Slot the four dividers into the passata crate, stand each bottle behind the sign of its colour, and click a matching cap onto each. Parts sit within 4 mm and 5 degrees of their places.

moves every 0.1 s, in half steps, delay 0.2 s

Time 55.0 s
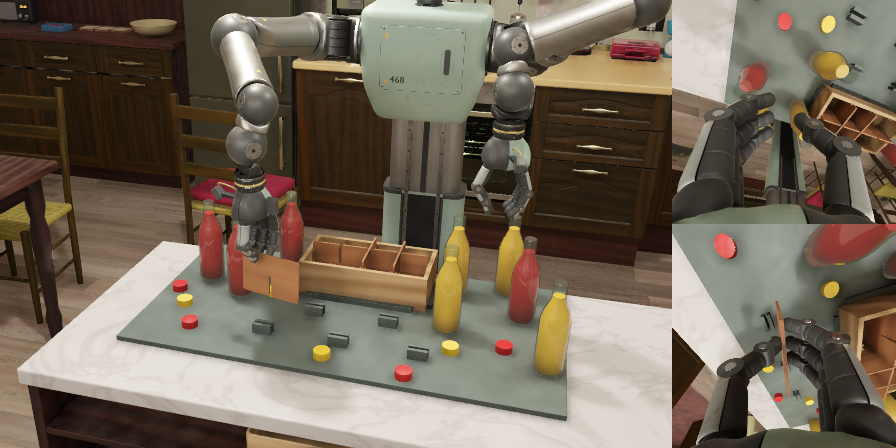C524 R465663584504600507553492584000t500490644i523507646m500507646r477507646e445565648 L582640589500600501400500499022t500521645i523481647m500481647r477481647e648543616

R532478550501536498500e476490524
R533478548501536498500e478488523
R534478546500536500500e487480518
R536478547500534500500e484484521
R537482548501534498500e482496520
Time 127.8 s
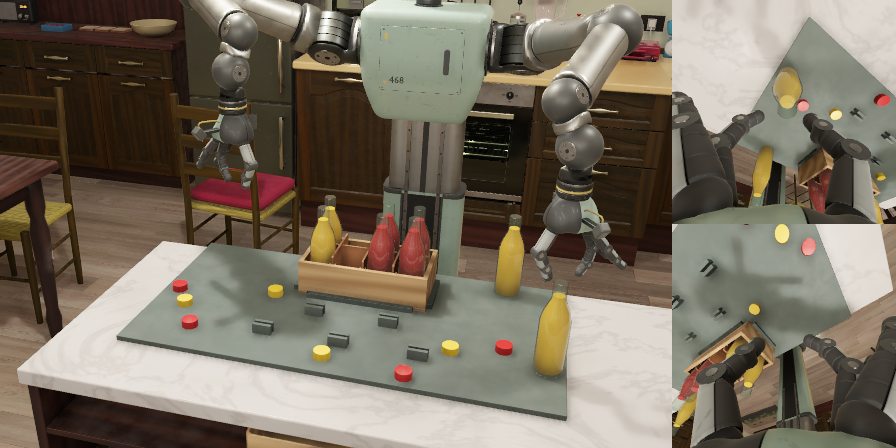C524 R448640623501600500430500571045t500468645i523602629m500531647r477601631e421548689 L602651542503600501403503476045t500532645i523400631m500469647r477400631e633556606

hold
R504498502
hold
R504498502
hold
hold
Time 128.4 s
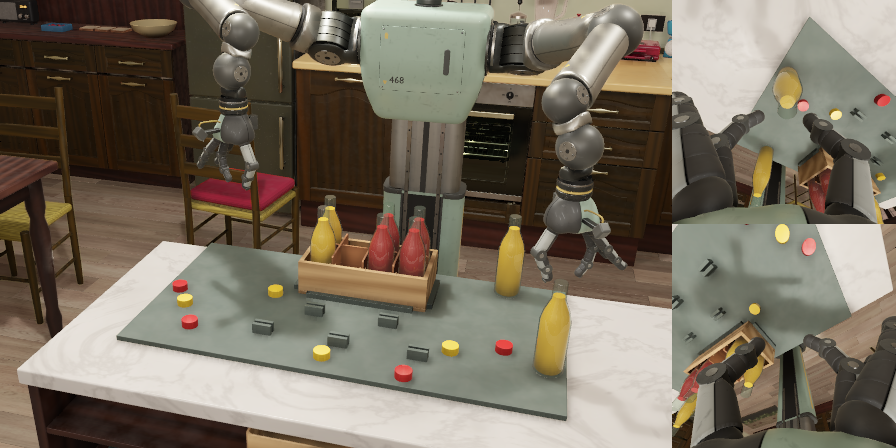C524 R449640623501600500430500571045t500468645i523602629m500531647r477601631e421548689 L602652542503600501403503476045t500532645i523400631m500469647r477400631e633556606

hold
L500506500500498500500t500496500i500498498m500504500r500497498
L496514498t500495500m500505500
L496526498t500495500m500506500
L498532499498500499500t500495500i500497497m500506500
L501530503t500495500m500506500e499530493
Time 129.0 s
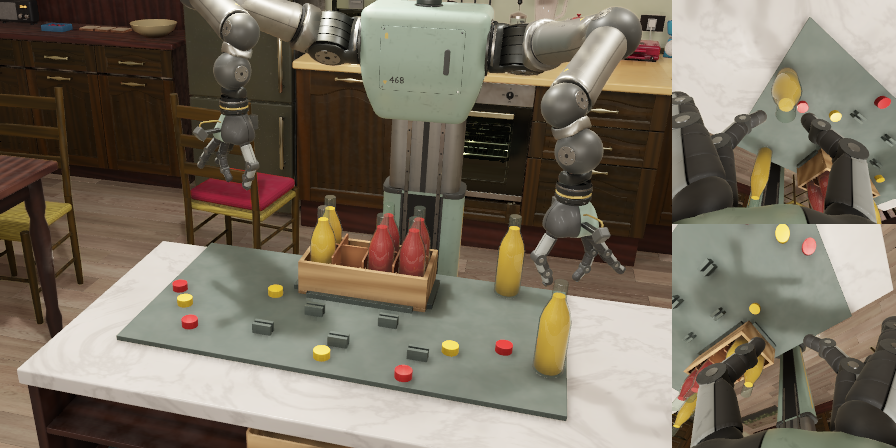C524 R449640623501600500430500571045t500468645i523602629m500531647r477601631e421548689 L601655541503600501403503475037t500528645i523401632m500474647r477398630e632558605

L501520503t500495500m500506500e500524496
L503512503t500495500m500506500
Lt500495500m500506500
Lt500495500m500500499
Lt500494498i500497497m500510496r500501501
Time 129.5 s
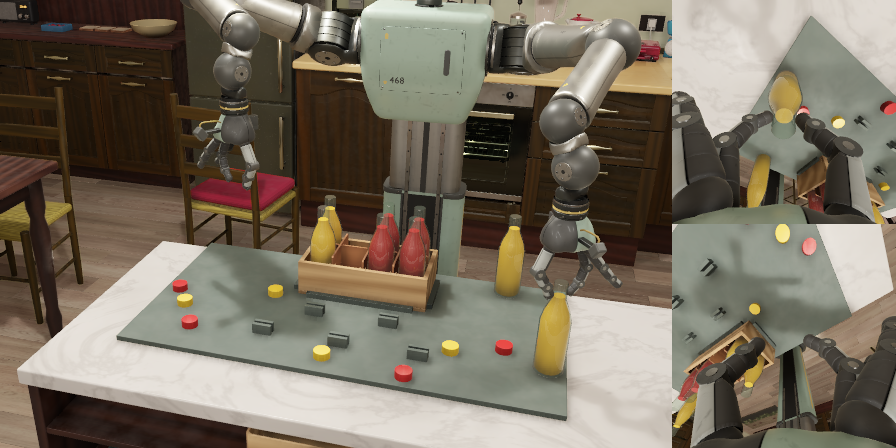C524 R449640623501600500430500571045t500468645i523602629m500531647r477601631e421548689 L601660541503600501403503475024t500522645i523401632m500480647r477398629e632562604

L501500503t500483493i500499499m500528487r500505504
Lt500473486i500502502m500543475r500506505
Lt500470484i500505504m500545471r500506505
Li500506504m500545471r500506505
Li500506504r500506505
Li500506504r500507505
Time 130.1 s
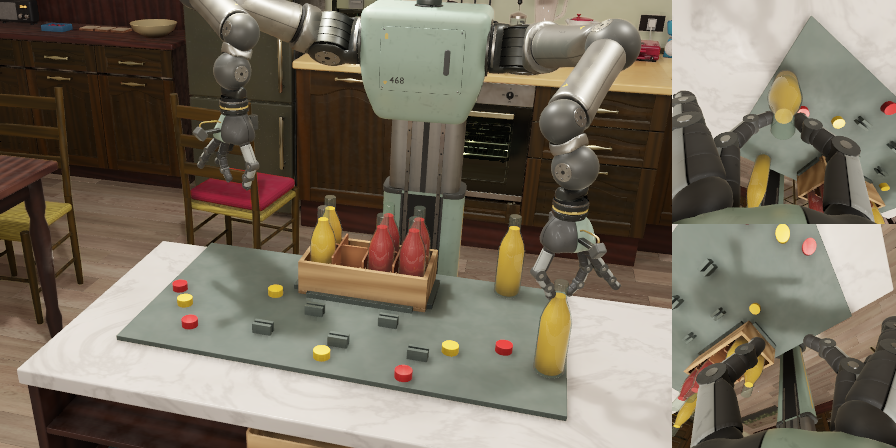C524 R449640623501600500430500571045t500468645i523602629m500531647r477601631e421548689 L601660541503600501403503475020t500519644i523406636m500482646r477404635e632562604

L500494504i500507504r500507504
L497478505
L491460509i500505503r500505503
L468444521499498502500i500506503r500507504
L447440535499494502500
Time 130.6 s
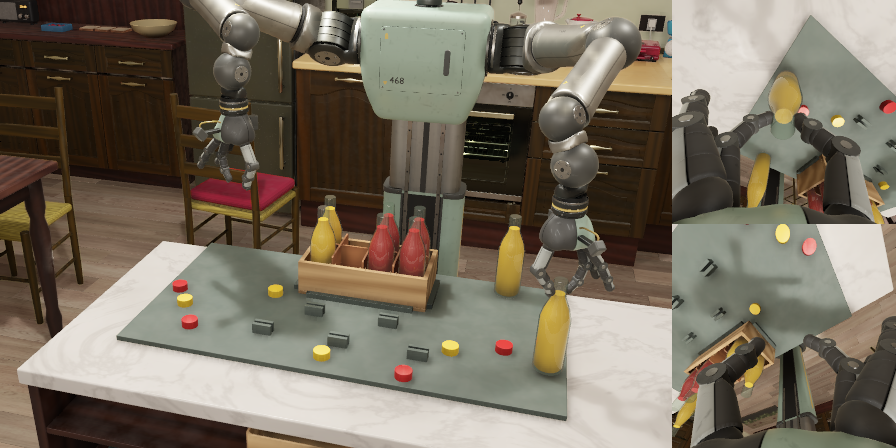C524 R449640623501600500430500571045t500468645i523602629m500531647r477601631e421548689 L599655542503600501403503475020t500519644i523415642m500482646r477414641e633560604

L427444543500484500500
L418456548500476500500i500503501r500503501
L411464549500472500500e459474499
L413470550502468501500e450470499
L411472549502466501500i500501501r500502501e445470501
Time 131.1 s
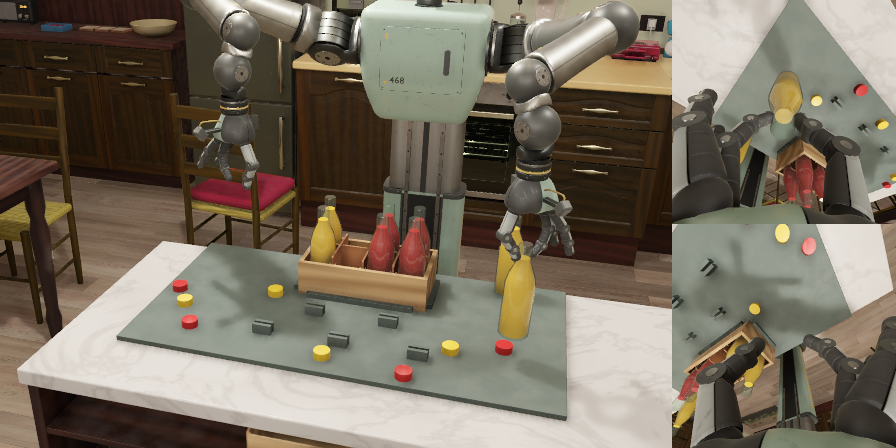C524 R449640623501600500430500571045t500468645i523602629m500531647r477601631e421548689 L581644553503600501409503459020t500519644i523421645m500482646r477421644e628552606

L412474548500468500500e443480500
L412472548500468500500e440482501
L412476548500466500500e437482504
L409476544499466502500e434486505
L408476546501468503500e428484509
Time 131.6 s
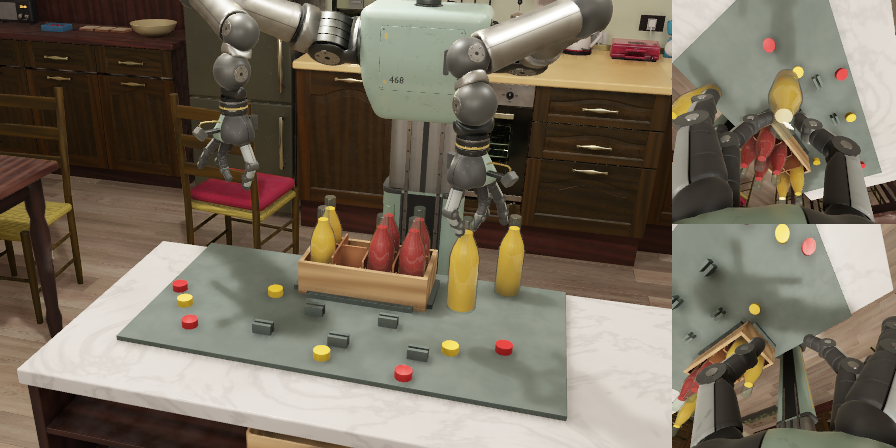C524 R449641623501600500430500571045t500468645i523602629m500531647r477601631e421548689 L554638567503600502428504431020t500519644i523422645m500482646r477422645e614546607

L411476545502468501500e427488510
L409478544500466500500e423488513
L411480545499466502500e424490516
L411480549501468503500e425494518
L415480556501468503500e430492523
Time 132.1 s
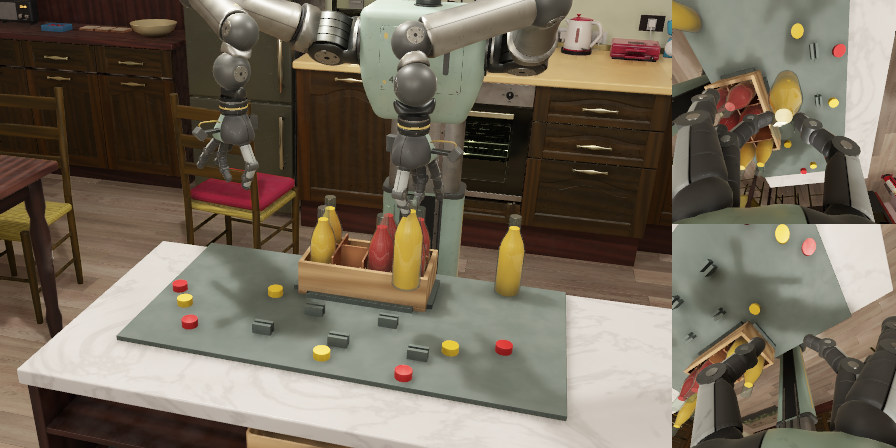C524 R449640623501600500430500571045t500468645i523602629m500531647r477601631e421548689 L531634579502600503450504413020t500519644i523422645m500482646r477422645e595541610

L421484562500470500500e436496524
L432488572500476500500e445502519
L444494582502486501500e460504515
L463498589499494502500e478492514
L483504589499498502500e490484513
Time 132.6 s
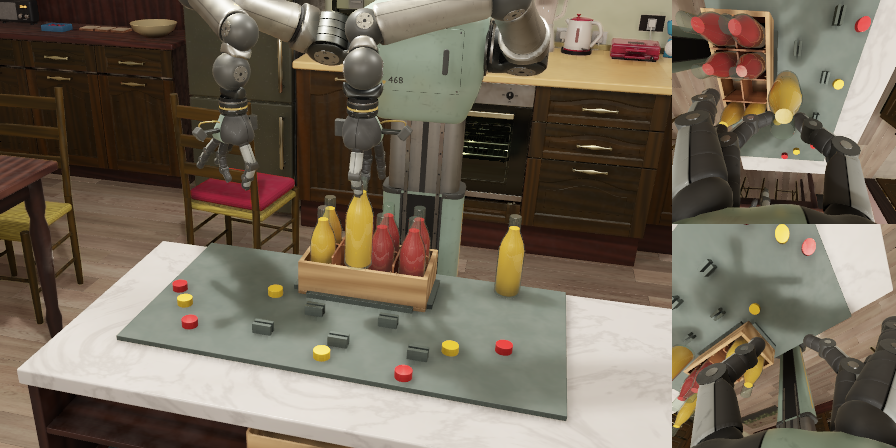C524 R448641623501600500430500571045t500468645i523602629m500531647r477601631e421548689 L510631597501600505472505404020t500519644i523422646m500482646r477422645e581540616

L500504571e500490504
L508504550e503500499
L509502528
L507500519
hold
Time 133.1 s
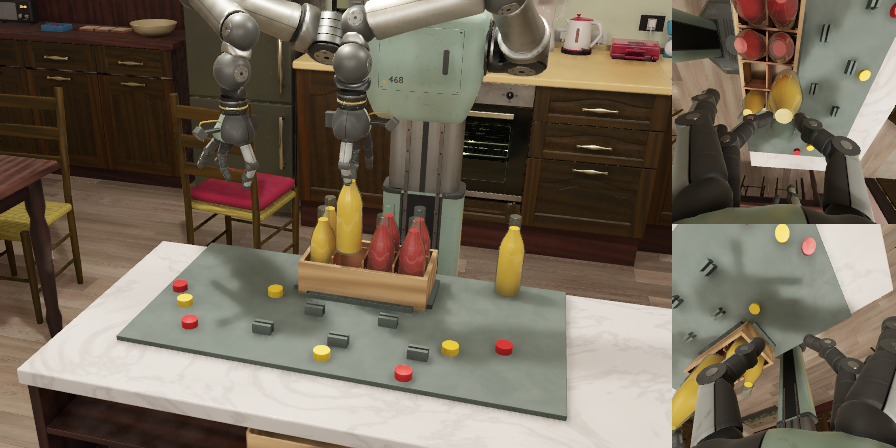C524 R449640623501600500430500571045t500468645i523602629m500531647r477601631e421548689 L508633614500600504473504404020t500519644i523422646m500482646r477422645e581538617

hold
hold
hold
hold
hold
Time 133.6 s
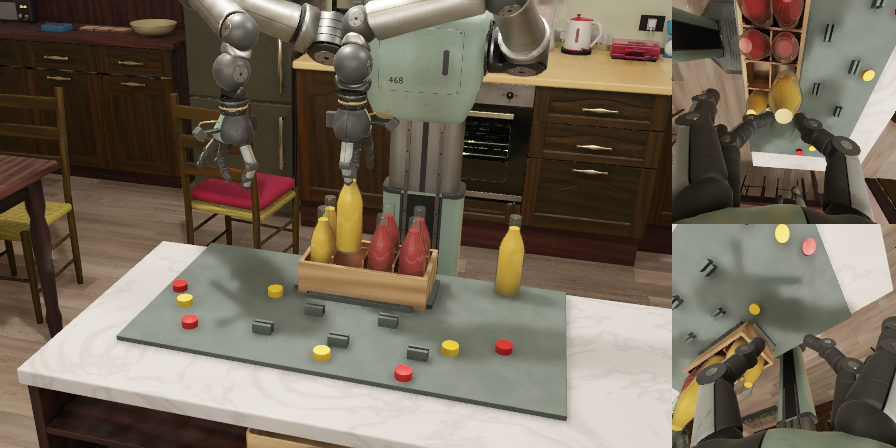C524 R449641623501600500430500571045t500468645i523602629m500531647r477601631e421548689 L508633614500600504473504404020t500519644i523422646m500482646r477422645e581538617

L505496503
L505496503
hold
hold
L506498505
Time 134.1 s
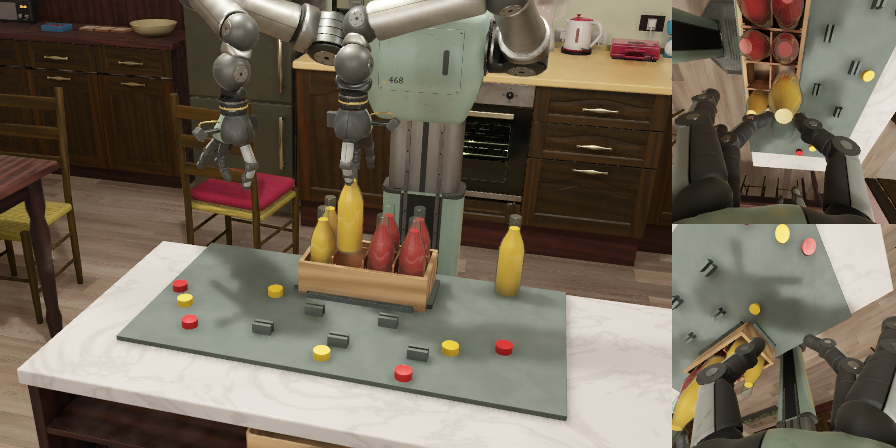C524 R449641623501600500430500571045t500468645i523602629m500531647r477601631e421548689 L509633614500600504473504404020t500519644i523422646m500482646r477422645e582538616

L507500508
L507502508
L507504508
L506508507
L505512504
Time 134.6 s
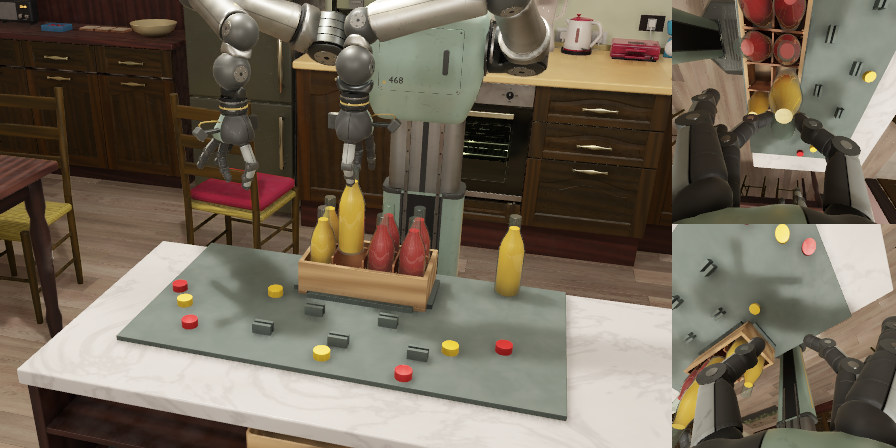C524 R449641623501600500430500571045t500468645i523602629m500531647r477601631e421548689 L510635616500600504473504404020t500519644i523422646m500482646r477422645e582539616

L505524504
L506536507
L505552509
L502560505
L503560503
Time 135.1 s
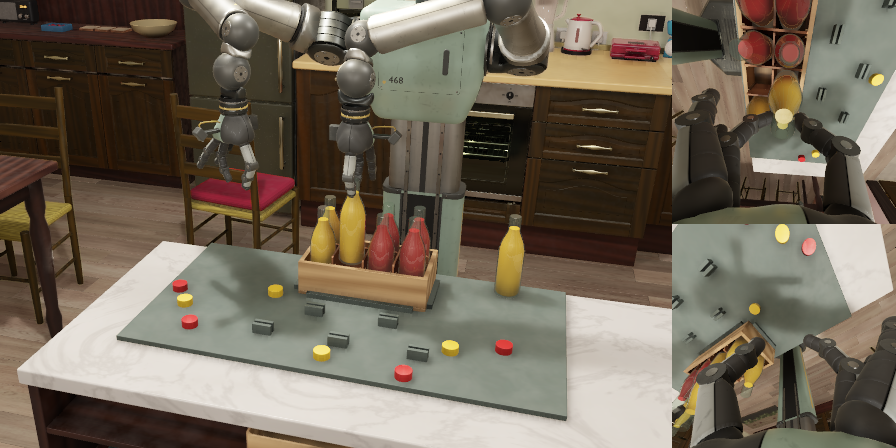C524 R449641623501600500430500571045t500468645i523602629m500531647r477601631e421548689 L510644617500600505473505404020t500519644i523422646m500482646r477422645e581544613

L503548503
L504536506
L503522503
L504512502
L504508502500500500500e490504502
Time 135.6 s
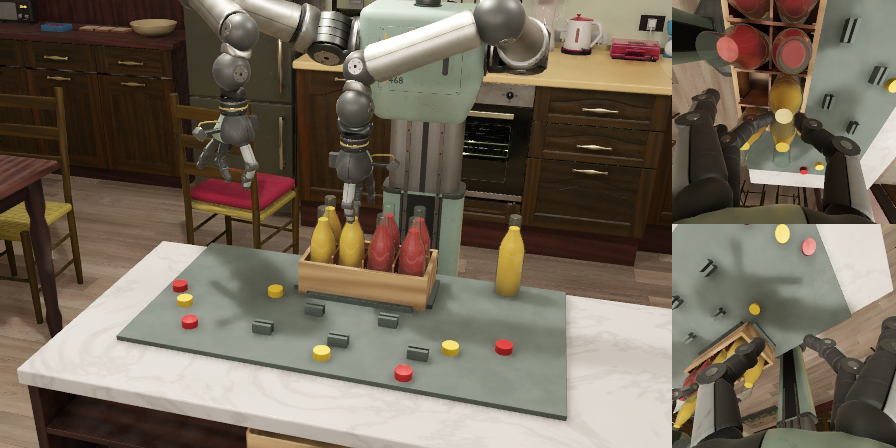C524 R449641623501600500430500571045t500468645i523602629m500531647r477601631e421548689 L510657617500600504473504404020t500519644i523422646m500482646r477422645e579553611

L503512499e490506502
L501514498e491512500
L504514502e491512500
L504514502m500544473
hold
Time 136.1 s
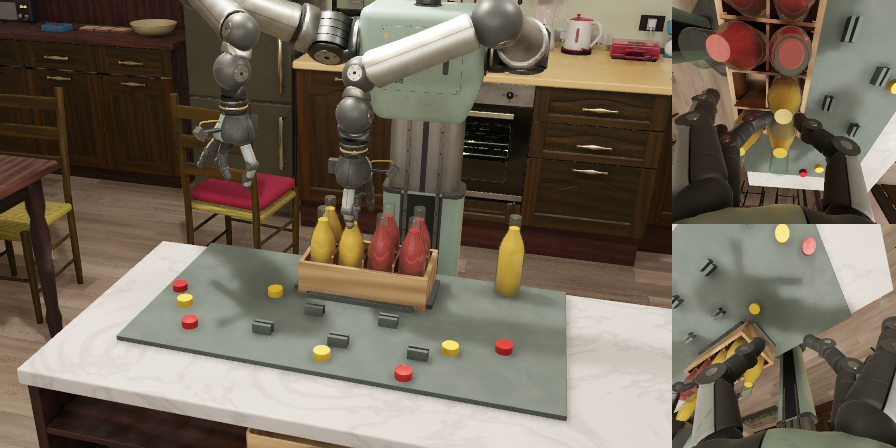C524 R449640623501600500430500571045t500468645i523602629m500531647r477601631e421548689 L510659617500600504473504404019t500518644i523422646m500482646r477422645e578553611

hold
L502496501500500500500m500545472
hold
hold
hold
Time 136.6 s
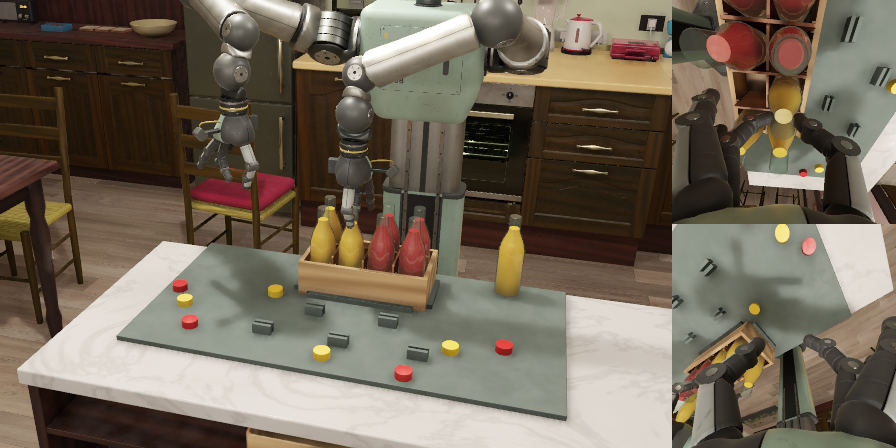C524 R449641623501600500430500571045t500468645i523602629m500531647r477601631e421548689 L510659616500600505473505404019t500518644i523422646m500482646r477422645e578553611

hold
L503496503
hold
hold
hold
hold
